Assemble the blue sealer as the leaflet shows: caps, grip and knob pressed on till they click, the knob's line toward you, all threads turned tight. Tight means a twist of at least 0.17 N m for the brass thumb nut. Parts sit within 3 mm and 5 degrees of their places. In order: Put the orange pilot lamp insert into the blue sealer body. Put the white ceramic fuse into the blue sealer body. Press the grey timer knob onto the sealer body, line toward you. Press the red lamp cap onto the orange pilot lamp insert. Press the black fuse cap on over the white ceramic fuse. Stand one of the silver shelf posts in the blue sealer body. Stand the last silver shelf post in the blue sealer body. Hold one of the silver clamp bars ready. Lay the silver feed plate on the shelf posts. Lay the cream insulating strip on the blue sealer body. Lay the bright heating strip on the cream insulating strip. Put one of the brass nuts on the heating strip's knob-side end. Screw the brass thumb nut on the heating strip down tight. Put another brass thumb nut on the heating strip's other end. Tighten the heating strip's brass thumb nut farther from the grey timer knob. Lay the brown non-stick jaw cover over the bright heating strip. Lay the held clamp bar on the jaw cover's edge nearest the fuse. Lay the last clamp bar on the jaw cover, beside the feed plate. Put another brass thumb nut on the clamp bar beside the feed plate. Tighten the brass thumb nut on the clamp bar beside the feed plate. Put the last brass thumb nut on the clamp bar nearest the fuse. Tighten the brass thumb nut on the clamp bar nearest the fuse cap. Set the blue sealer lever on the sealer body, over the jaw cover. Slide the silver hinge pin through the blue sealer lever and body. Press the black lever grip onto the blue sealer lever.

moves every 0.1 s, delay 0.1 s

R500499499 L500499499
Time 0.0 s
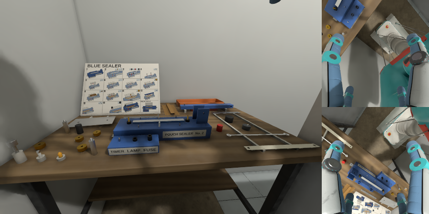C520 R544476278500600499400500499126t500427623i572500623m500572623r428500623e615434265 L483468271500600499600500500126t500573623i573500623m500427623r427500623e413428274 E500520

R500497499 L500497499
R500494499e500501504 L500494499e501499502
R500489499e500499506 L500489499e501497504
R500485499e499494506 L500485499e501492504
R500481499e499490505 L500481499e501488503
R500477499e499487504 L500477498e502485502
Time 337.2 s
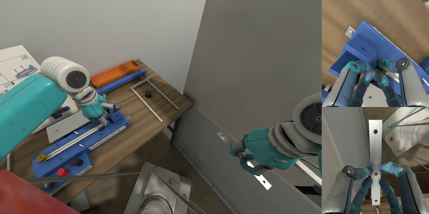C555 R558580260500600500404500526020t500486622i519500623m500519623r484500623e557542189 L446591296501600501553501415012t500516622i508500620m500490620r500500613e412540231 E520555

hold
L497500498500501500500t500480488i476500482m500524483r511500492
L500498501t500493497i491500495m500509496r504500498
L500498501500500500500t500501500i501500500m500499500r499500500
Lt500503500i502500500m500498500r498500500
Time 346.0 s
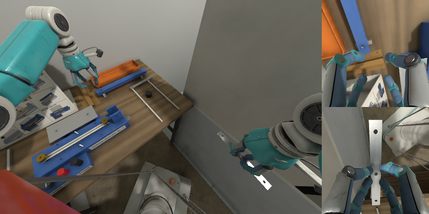C555 R558580260500600500404500526020t500486622i519500623m500519623r484500623e557542189 L419580338501600499596499472049t500531623i532500623m500469623r468500623e416536265 E520555

L469535495501485501500
L474535488500492501500
L482530486500496501500
L489520488501498500500
L495510492
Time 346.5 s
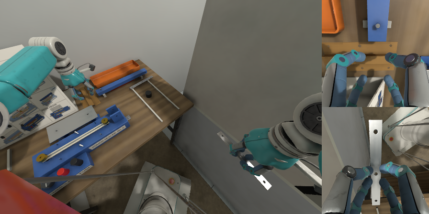C555 R558580260500600500404500526020t500486622i519500623m500519623r484500623e557542189 L406597335500600500600500492049t500531623i532500623m500469623r468500623e414536263 E520555

hold
hold
L500499500
L499499500
L496500505
L492502510
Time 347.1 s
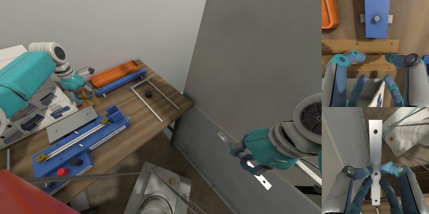C555 R558580260500600500404500526020t500486622i519500623m500519623r484500623e557542189 L404599335500600500600500493049t500531623i532500623m500469623r468500623e413536263 E520555

L489505514
L488507515
L491510511
L494513506
L497512502
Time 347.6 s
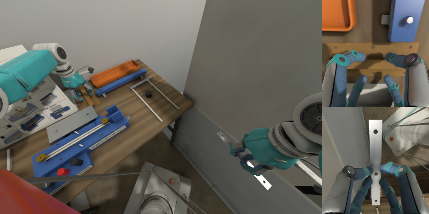C555 R558580260500600500404500526020t500486622i519500623m500519623r484500623e557542189 L399604341500600500600500493049t500531623i532500623m500469623r468500623e412533271 E520555

L499509501500500500500
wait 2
L500499499
hold
Lt500496500i496500500m500504500r505500500
Lm500505500
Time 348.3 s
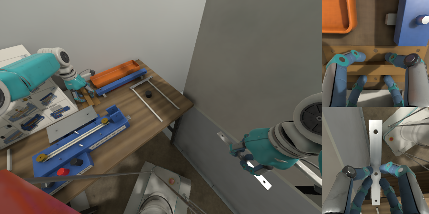C555 R558580260500600500404500526020t500486622i519500623m500519623r484500623e557542189 L399607341500600500600500493049t500531623i531500623m500469623r468500623e412532273 E520555

Lt500496500i495500500r505500500
Lt500496500i495500500m500505500r505500500
Lt500496500i496500500m500505500r505500500
Lt500496500i495500500m500505500r505500500
Lt500496500i496500500m500505500r506500500
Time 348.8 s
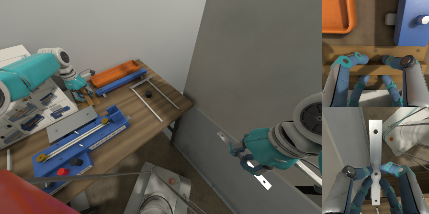C555 R558580260500600500404500526020t500486622i519500623m500519623r484500623e557542189 L399607341500600500600500493035t500524623i525500623m500476623r476500623e412532273 E520555

Lt500496500i496500500m500505500r506500500
Lt500499500i499500500m500502499r503500499
Lt500495498i492500497m500508496r509500496
Lt500491496i486500494m500514493r514500493
Lt500489494i483500492m500517492r517500491
Lt500489495m500515493r516500492
hold
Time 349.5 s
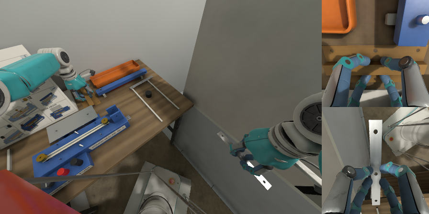C555 R558580260500600500404500526020t500486622i519500623m500519623r484500623e557542189 L399607341500600500600500493028t500521622i521500622m500480622r480500623e412532273 E520555

Lt500490496r515500493
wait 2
L500489500
L500478500
L502470502
L506468505e496500499
L515471513
